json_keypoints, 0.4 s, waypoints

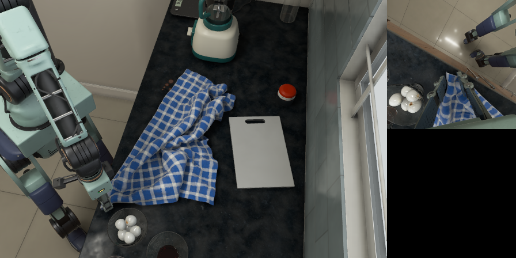R 368 -28 35, 0 0 -100, -98 21 0, 35. Camera 818 -171 1029, -36 42 -83, 73 68 3
{"arm": {"points": [367.2, -28.1, 155.1, 394.5, -33.4, 35.2, 341.1, -21.9, 35.0]}}

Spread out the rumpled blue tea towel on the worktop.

{"arm": {"points": [374.7, -21.3, 222.8, 402.7, -22.9, 103.0, 348.3, -18.5, 102.7]}}
